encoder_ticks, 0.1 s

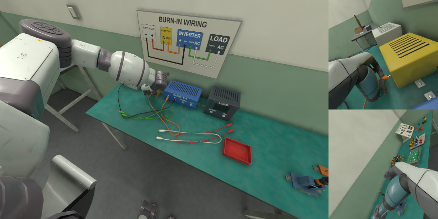R joints -7 10 70 144 71 -58 70, 361 -540 302, 87 45 -19, 43 -89 -13, 119, tips 21 -14 152, 30 130 154, 6 130 155. L joints 117 51 -122 104 -123 88 -25, 700 396 34, 17 0 -99, 1 -100 0, 0, tips 24 -47 133, 27 -73 136, 9 -56 79. Torso joints 468. Base. Head 26 51. Camera 191 33 622, 57 28 -77, 44 -90 0
1974,2157,2845,3689,2852,1384,2842,119,21,-14,152,30,130,154,6,130,155,3384,2632,657,3231,647,3053,1765,0,24,-47,133,27,-73,136,9,-56,79,468,0,0,2048,2343,2625

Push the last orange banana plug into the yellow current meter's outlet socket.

1974,2157,2845,3689,2853,1384,2842,119,21,-14,152,30,130,154,6,130,155,3383,2630,659,3225,647,3051,1762,0,27,-67,121,31,-52,123,9,-56,79,468,0,0,2048,2343,2625
